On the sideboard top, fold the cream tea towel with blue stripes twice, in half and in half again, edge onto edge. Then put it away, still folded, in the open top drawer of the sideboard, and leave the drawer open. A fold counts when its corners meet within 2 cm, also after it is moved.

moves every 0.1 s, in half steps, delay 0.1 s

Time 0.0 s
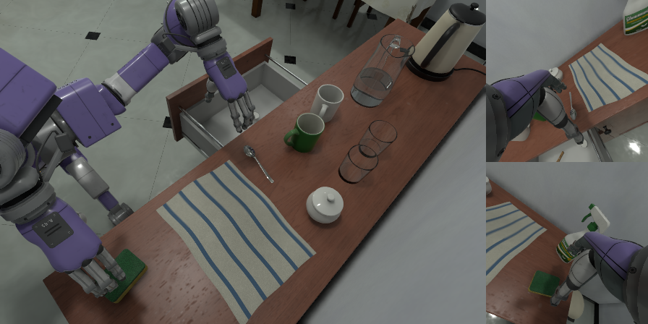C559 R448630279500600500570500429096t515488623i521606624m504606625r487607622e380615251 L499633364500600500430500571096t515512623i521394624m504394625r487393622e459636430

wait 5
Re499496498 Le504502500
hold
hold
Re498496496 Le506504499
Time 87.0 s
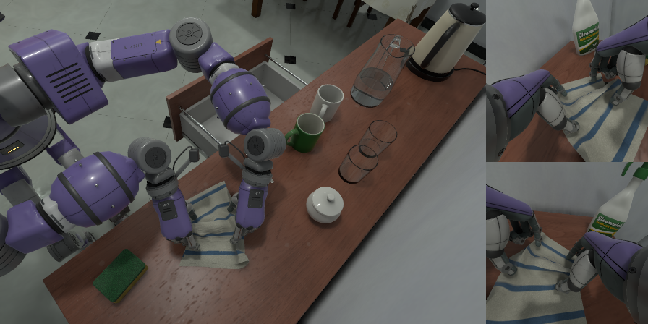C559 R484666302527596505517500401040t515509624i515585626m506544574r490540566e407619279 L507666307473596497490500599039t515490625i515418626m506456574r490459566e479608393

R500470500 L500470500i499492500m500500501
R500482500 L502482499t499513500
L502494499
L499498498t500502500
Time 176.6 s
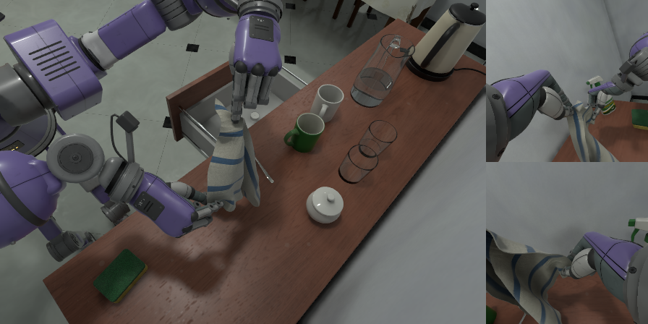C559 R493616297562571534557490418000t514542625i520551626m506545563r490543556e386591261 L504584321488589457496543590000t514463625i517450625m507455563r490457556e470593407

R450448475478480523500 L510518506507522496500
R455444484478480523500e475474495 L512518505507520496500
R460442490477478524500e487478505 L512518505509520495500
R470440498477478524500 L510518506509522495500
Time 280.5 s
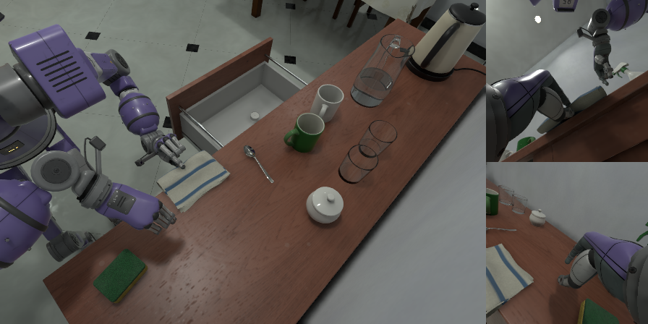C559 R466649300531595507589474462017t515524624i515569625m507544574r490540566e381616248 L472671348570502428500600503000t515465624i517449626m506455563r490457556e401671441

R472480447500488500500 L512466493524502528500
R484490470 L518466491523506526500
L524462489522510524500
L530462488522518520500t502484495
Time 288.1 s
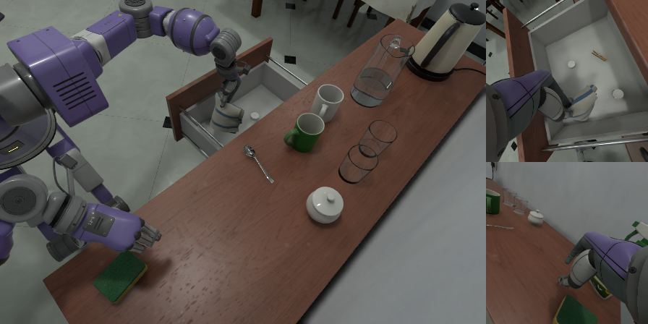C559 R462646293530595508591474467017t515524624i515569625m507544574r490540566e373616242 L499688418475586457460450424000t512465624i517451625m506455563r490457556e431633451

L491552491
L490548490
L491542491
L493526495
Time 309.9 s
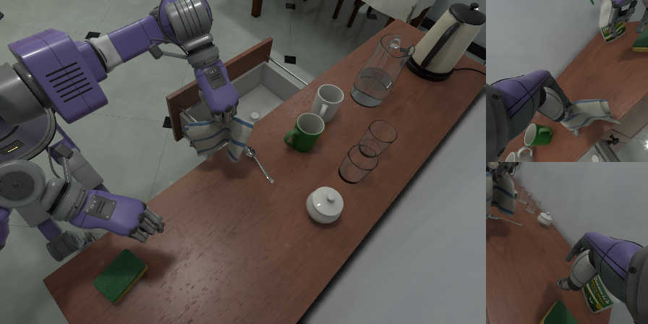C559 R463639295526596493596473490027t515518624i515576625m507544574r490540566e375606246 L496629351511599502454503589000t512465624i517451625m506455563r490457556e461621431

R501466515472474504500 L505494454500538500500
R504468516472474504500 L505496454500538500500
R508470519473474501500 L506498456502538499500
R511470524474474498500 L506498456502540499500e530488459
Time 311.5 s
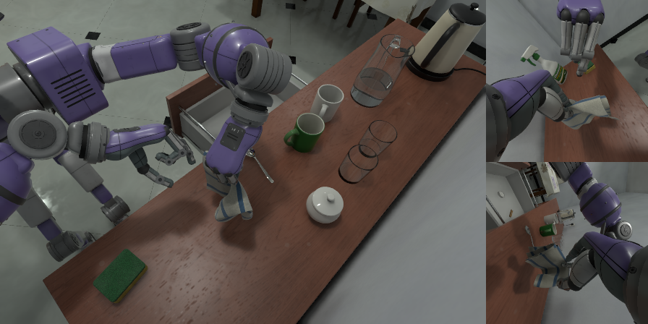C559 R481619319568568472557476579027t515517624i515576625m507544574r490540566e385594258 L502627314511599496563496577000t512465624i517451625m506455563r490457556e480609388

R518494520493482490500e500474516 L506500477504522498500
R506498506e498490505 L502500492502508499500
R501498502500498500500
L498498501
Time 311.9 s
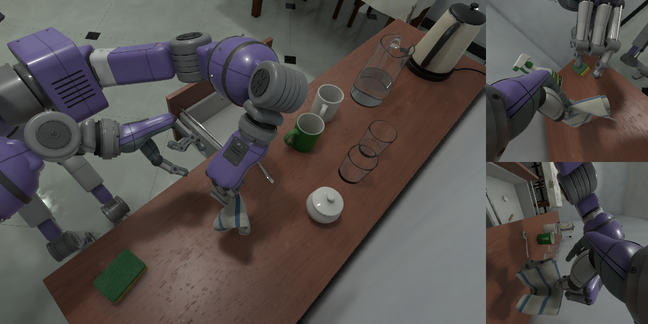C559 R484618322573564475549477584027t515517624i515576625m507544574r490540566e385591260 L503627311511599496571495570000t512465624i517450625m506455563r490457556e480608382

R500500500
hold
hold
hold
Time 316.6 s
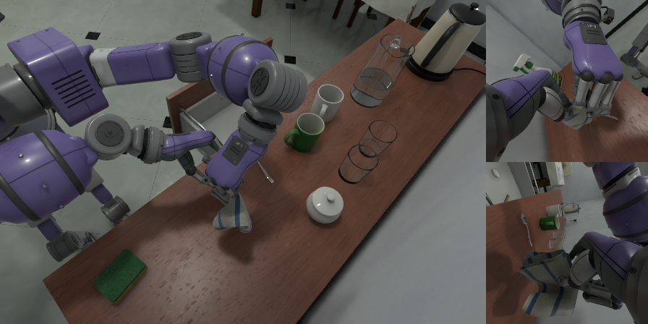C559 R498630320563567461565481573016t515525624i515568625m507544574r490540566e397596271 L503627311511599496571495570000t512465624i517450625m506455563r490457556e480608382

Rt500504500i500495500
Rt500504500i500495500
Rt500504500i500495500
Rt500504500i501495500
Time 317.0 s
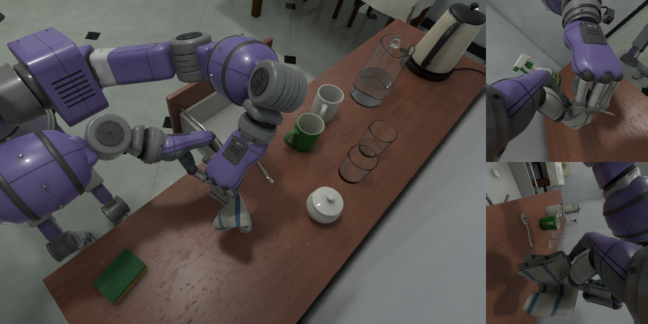C559 R498629320563567461565481573009t515529624i515562626m507544574r490540566e397596271 L503627311511599496571495571000t512465624i517450625m506455563r490457556e480608382

Rt500504500i501494500
Rt500504500i501494500
Rt499504500i500494500
Rt499505500i500493500
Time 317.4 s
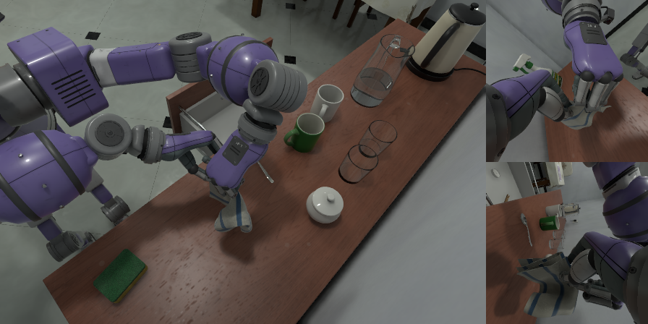C559 R498630320563567461565481573003t516533625i516557626m507544574r490540566e397596271 L503627311511599496571495571000t512465624i517450625m506455563r490457556e480608382

Rt500505500i501493499
Rt500506500i502491498
Rt500507499i501496499
Rt500507498i501494498
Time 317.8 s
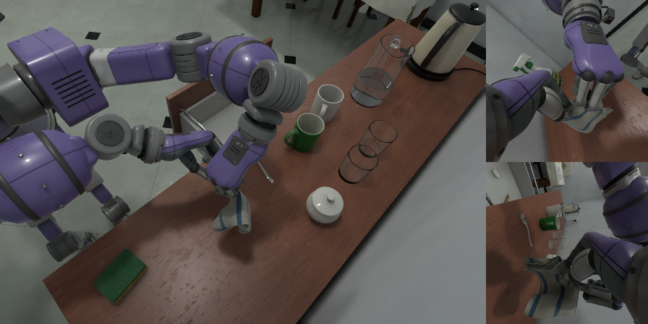C559 R498630320563567461565481573000t515534626i517553626m507544574r490540566e397596271 L503627311511599496571495571000t512465624i517450625m506455563r490457556e480608382

Rt500512496i501488496m500500498r500500498
Rt501517494i503482493m500500497r500500497
Rt501519494i503482493m500500497
Rm500500497r500500497
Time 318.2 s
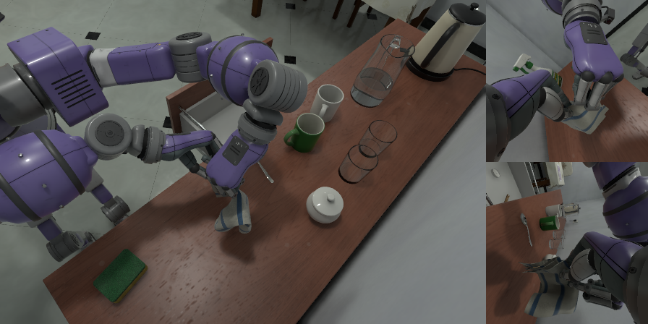C559 R498629320563567461565481573000t517535625i520552626m507544572r490540564e397596271 L503627311511599496571495571000t512465624i517450625m506455563r490457556e480608382

Rm500500497r500500497
Rm500500497
Rm500500497r500500497
Rm500500497
Rm500500497r500501497
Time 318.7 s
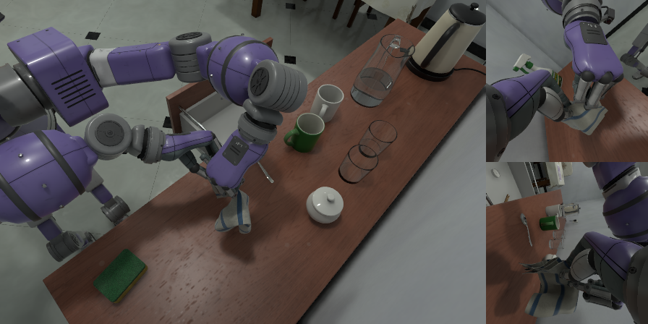C559 R498630320563567461565481573000t516535625i517552626m507544567r490540559e397596271 L503627311511599496571495571000t512465624i517450625m506455563r490457556e480608382

Rm500500497
Rm500500497r500501498
Rm500501498r500501498
hold
Rm500501499r500501499
Rr500501499 Li503515494
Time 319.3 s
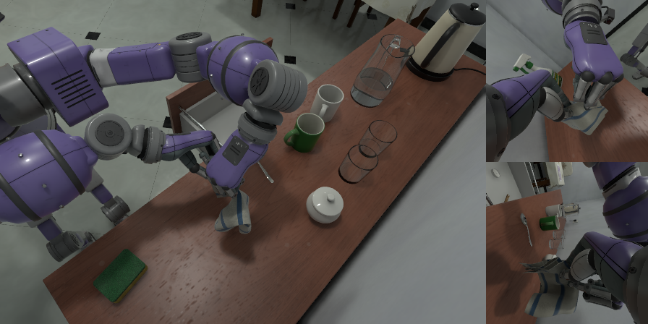C559 R498630320563567461565481573000t516535625i517552626m507545563r490542556e397596271 L503627311511599496571495571000t512465624i517450625m506455563r490457556e480608382

Lt504492497i501506497m500501502r500501502
Lt503508500i499487501m500501506r500502506
Lt503521500i498472500m500501510r500503507
Lt503523500i499470499r500501506
Li499479499m500500505r500500505
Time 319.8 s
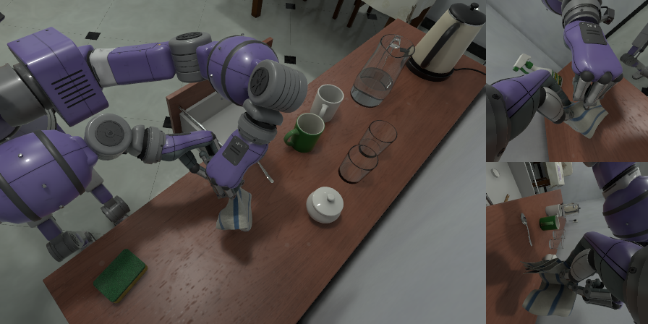C559 R498629320563567461565481573000t515535625i517551626m507545563r490543555e397596271 L503627311511599496571495570025t515481625i515427626m507456572r490460562e480608382

Lt500507500m500500503
Lt500501500i500499500
hold
hold
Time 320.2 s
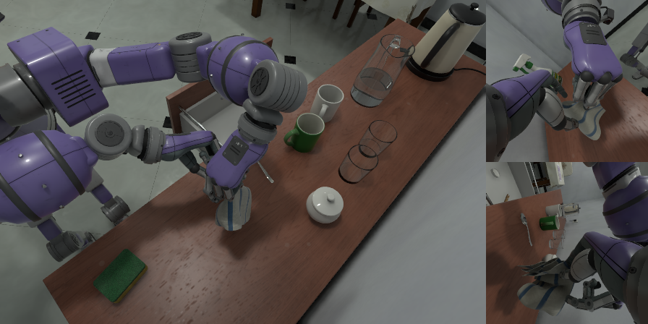C559 R498630320563567461565481573000t515535625i517551626m507545563r490543555e397596271 L503627311511599496571495570036t515488624i515418625m507456574r490459565e480608382

hold
hold
hold
hold
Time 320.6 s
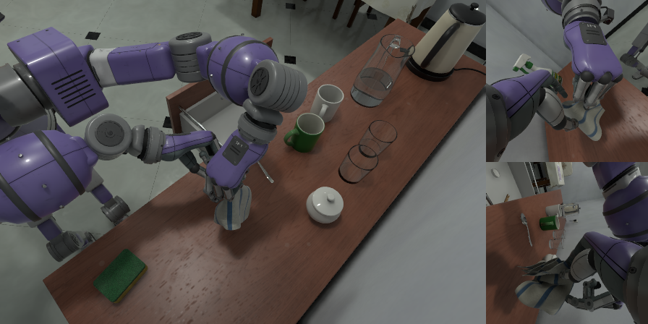C559 R498630320563567461565481573000t515535625i517551626m507545563r490543555e397596271 L503627311511599496571495570035t515488624i515419625m507456574r490459566e480608382

L502498499
L506484503494498501500
L511468508488494499500
L515460515483494498500
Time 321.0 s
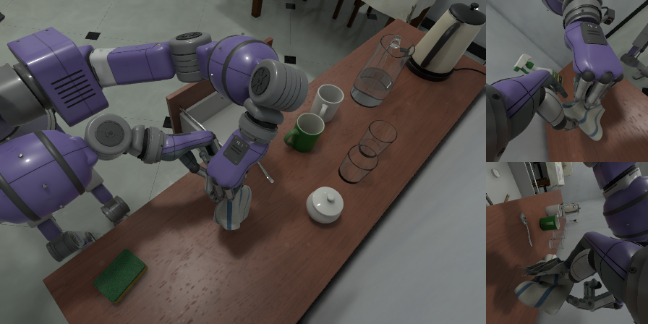C559 R498630320563567461565481573000t515535625i517551626m507545563r490543555e397596271 L504624312511599493569498572035t515488624i515419625m507456574r490459566e480608383

L519462522480494497500
L529472537475496495500
L537484553471498493500
L543496568467500489500
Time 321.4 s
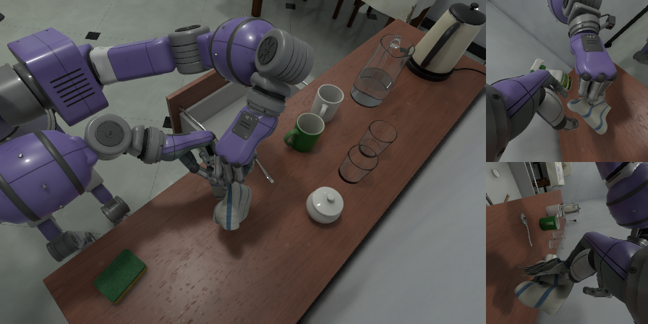C559 R498630320563567461565481573000t515535625i517551626m507545563r490543555e397596271 L509617317514597479567507574035t515488624i515419625m507456574r490459566e479609392

L545504576466500487500e489540576
L540512578466500484500
L527520576467500481500
L505528568471500475500
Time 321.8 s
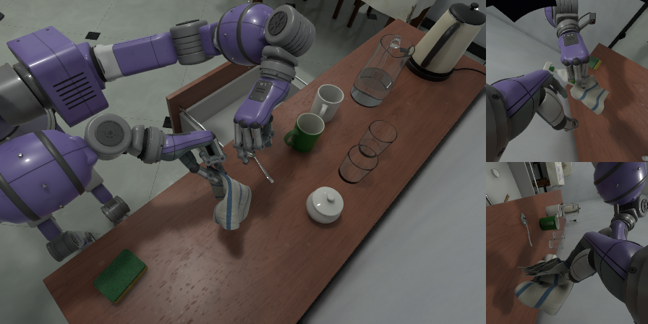C559 R498630320563567461565481573000t515535625i517551626m507545563r490543555e397596271 L518619333525585453569518570035t515488624i515419625m507456574r490459566e475617409

L483538561475500470500
L462546552480498468500
L452550546482498467500e415520607
Re500500500 L448550542484498466500e412528593
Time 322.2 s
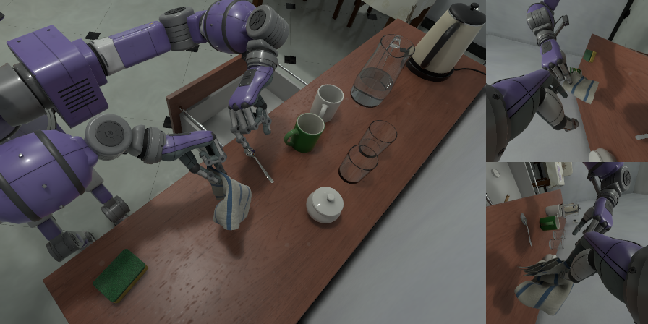C559 R498630320563567461565481573000t515535625i517551626m507545563r490543555e397596271 L514626343542570442571514569035t515488624i515419625m507456574r490459566e460622433

L448550542484496466500e409534581
L446548534482498467500e407536568
Re499502498 L444548528482498467500e407540555
L443538508478500468500e419542539
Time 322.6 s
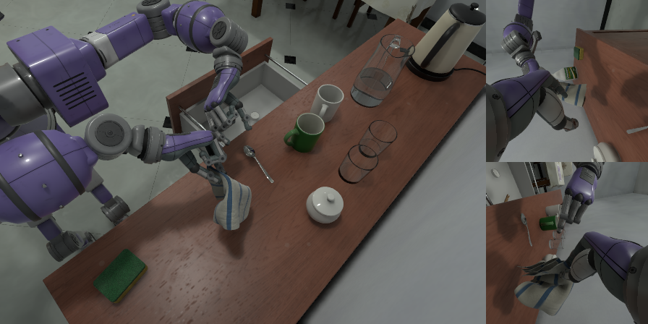C559 R498630320563567461565481573000t515535625i517551626m507545563r490543555e397596271 L503636351559550436572504569035t515488624i515419625m507456574r490459566e440630447

L442526486478500471500
L446516468478502476500
L448508455478504476500
L455502454480504479500
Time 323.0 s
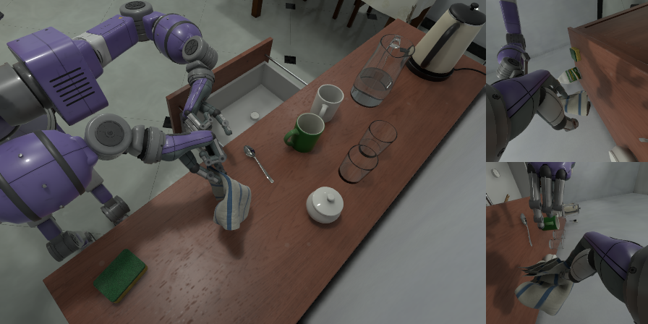C559 R498630320563567461565481573000t515535625i517551626m507545563r490543555e397596271 L492639347567526430572501569035t515488624i515419625m507456574r490459566e430639451

L458502457482504483500e493550490
L473500471487502489500e495542491
Le499520494
L499500498
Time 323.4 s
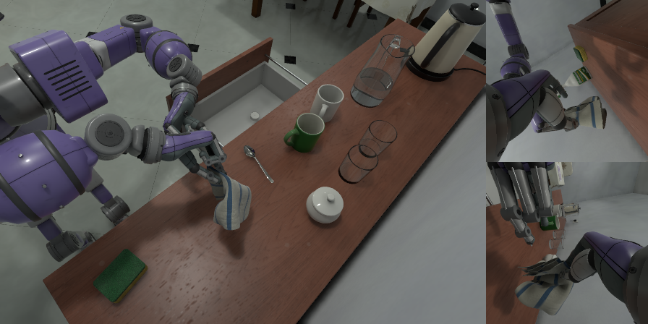C559 R498630320563567461565481573000t515535625i517551626m507545563r490543555e397596271 L485639340568510427573500568035t515488624i515419625m507456574r490459566e429646449

hold
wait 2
L500500500
L502504492499500498500t500499500i500501500
L506512474494498494500t501488499i501511499m500500499r500500499
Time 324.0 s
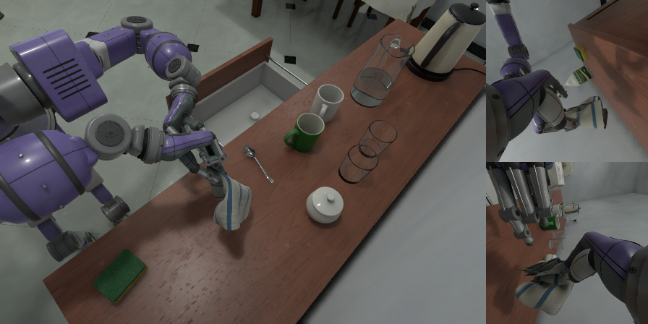C559 R498630320563567461565481573000t515535625i517551626m507545563r490543555e397596271 L485639339568510427573500568035t515488624i515419625m507456574r490459566e429646449

L510518460491496491500t500498500i500502500m499500500r500500501e526524481
L510520456490494490500t500490499i500509499m500500499r501500500e529528478
L513518457490494490500t499503501i499497501m500500501r500500501e531526477
L516512462493496492500e531522477
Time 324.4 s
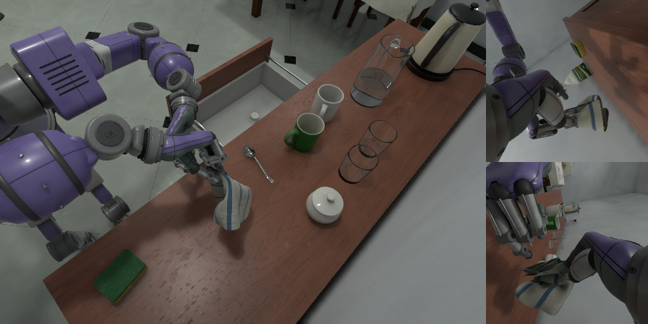C559 R498630320563567461565481573000t515535625i517551626m507545563r490543555e397596271 L487642331570501429571500570024t515480624i515426625m506456574r490459566e435651445

L518508470495498496500e527518479
L519504476t500502500e528506480
L521502480
L521500480m500500499
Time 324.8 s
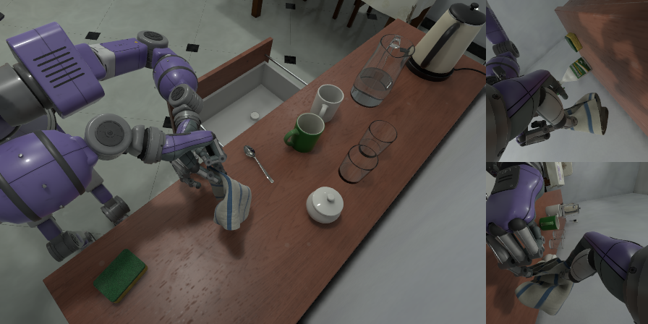C559 R498629320563567461565481573000t515535625i517551626m507545563r490543555e397596271 L491644325571497430570500571029t515484625i515423626m506456575r490459566e441653441

L522500481
L522498481
L525498482
L522500481
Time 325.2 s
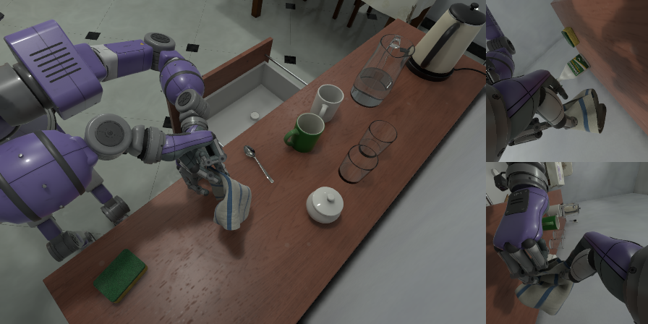C559 R498630320563567461565481573000t515535625i517551626m507545563r490543555e397596271 L496644321571497430570500571030t515484625i515423626m506456574r490459566e447652437

L519500485e517504486
Le507508492
hold
hold
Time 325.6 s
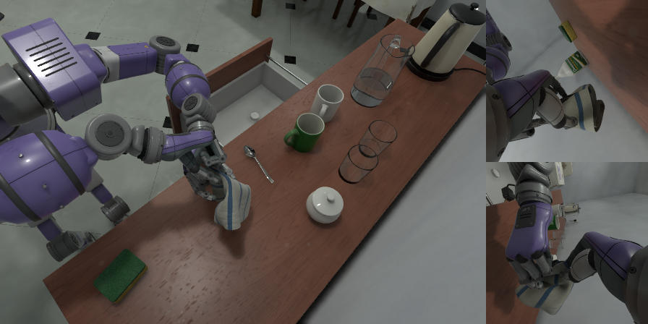C559 R498630320563567461565481573000t515535625i517551626m507545563r490543555e397596271 L499643319571497430570500571030t515484625i515423626m506456574r490459566e449653435

hold
hold
hold
hold
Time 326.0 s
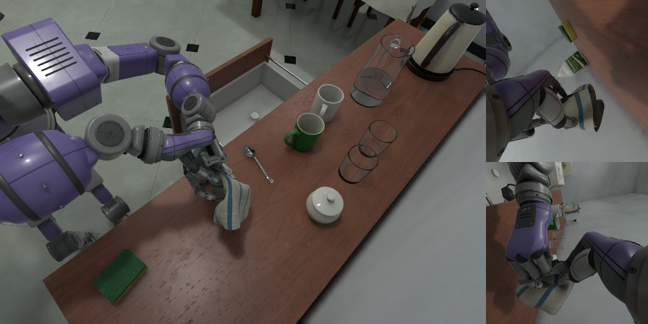C559 R498630320563567461565481573000t515535625i517551626m507545563r490543555e397596271 L499643319571497430570500571030t515484625i515423626m506456574r490459566e449652435

hold
Lt500497500i500503500
Lt500495500i500506500
Lt500495500
Lt500495500i500506500
Lt500495500i500506500
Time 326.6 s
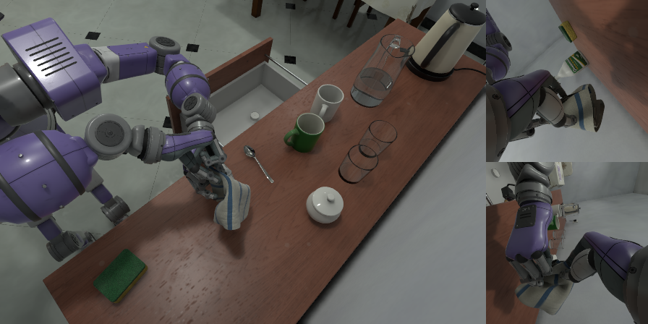C559 R498630320563567461565481573000t515535625i517551626m507545563r490543555e397596271 L499643319571497430570500571022t515479625i515428626m506457574r490459566e449652435

Lt500495500i500506500
Lt500495500i500506500
Lt500495500i500506500
Lt500495500i501506500
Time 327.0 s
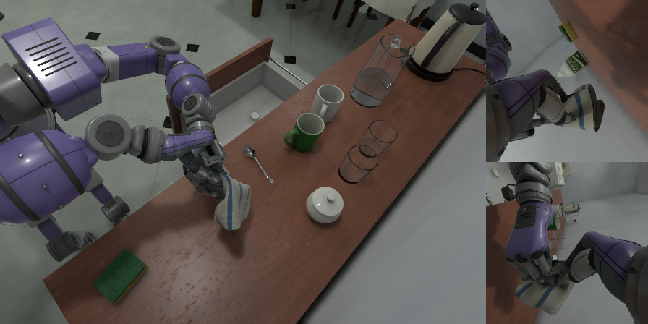C559 R498630320563567461565481573000t515535625i517551626m507545563r490543555e397596271 L499643319571497430570500571012t515473625i515436626m506457574r490459566e449652435

Lt500495500i501506500
Lt500495500i501506500
Lt500495500i501506500
Lt500494500i501506500
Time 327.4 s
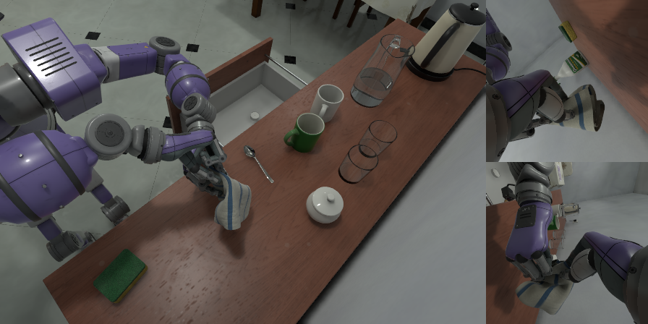C559 R498630320563567461565481573000t515535625i517551626m507545563r490543555e397596271 L499643319571497430570500571003t515467625i516443626m506457574r490459566e449652435

Lt500494500i501506500
Lt500494500i501506499
Lt500493499i501507498
Lt500491499
